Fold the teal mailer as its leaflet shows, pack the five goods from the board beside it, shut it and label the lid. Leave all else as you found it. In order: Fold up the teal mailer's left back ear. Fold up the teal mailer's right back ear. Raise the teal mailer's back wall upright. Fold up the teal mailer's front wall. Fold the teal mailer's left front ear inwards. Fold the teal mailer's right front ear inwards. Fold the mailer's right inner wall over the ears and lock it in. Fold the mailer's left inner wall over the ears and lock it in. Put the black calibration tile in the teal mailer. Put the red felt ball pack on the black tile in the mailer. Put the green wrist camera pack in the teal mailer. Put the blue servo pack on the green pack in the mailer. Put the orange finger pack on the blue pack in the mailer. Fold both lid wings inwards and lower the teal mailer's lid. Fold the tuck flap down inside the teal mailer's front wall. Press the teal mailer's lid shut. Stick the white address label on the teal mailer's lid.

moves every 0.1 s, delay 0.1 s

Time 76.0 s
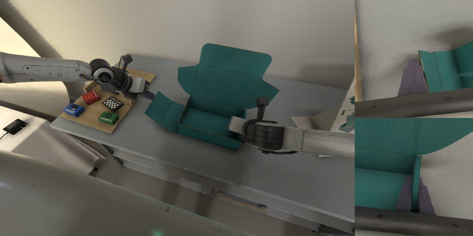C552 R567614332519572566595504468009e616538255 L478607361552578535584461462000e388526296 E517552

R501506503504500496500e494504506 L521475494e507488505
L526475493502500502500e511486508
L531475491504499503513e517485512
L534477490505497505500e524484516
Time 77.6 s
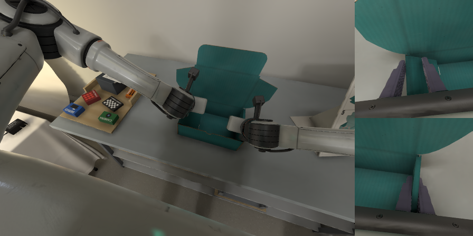C552 R567614333522572565595500468009e614536257 L516600350522568570595500470038e436520318 E517552

L494520502
L494511502
hold
hold
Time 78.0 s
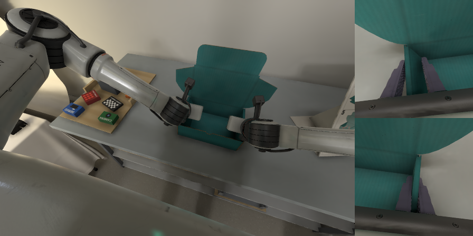C552 R567614333521572566595500469009e614536257 L514608349523569569595499469036e435525318 E517552

hold
L496500502500500501464
L494499503
L495497503
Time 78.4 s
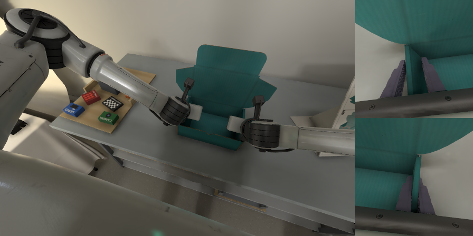C552 R566614333521572566595500469009e614536257 L513608349523569568595500469036e434525318 E517552

L498496503
L499496502
L497497502e500495500
L498498502e502495500
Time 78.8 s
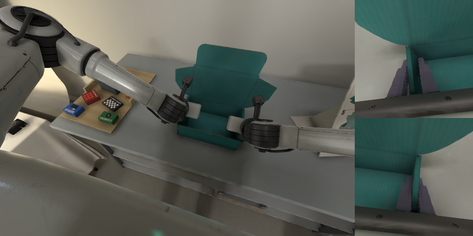C552 R566614333520572566595501470009e614536257 L513607350523570568595498469020e432523317 E517552

Le503497500
hold
hold
hold
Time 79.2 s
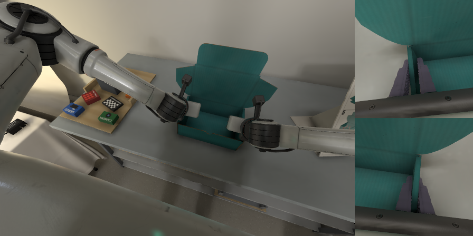C552 R566614333520572566595501469009e614536257 L512606350523570568595499469017e432523317 E517552

hold
hold
hold
hold
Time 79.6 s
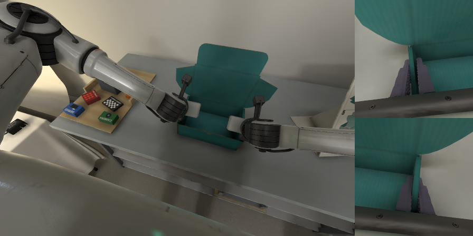C552 R566614333521572566595501469009e614536257 L512606350523569568595499469013e432523317 E517552

L501500499500500501500
hold
L502498499
L502497499
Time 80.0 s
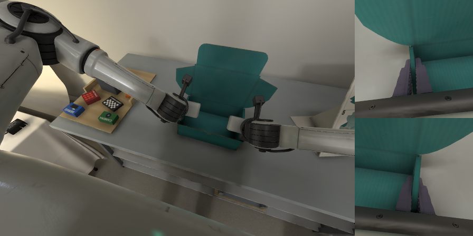C552 R566614333521572566595501469009e614536257 L512606350522569569595500469009e433522317 E517552

L502496499
L502495500
hold
hold
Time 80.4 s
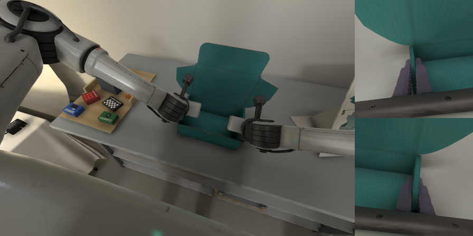C552 R566614333520572567595502469009e615536256 L512605350521569569595502470009e434522317 E517552

L501498500
hold
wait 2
L501503500498500498506
L501509500
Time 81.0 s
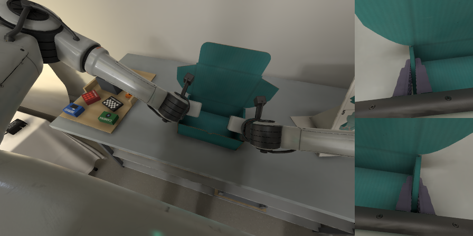C552 R566614333520572567595502469009e615536256 L512604350521569570595502469009e434521317 E517552

L500515500
L500520500
L500522499e507513501
L500526499499500500506e508513501
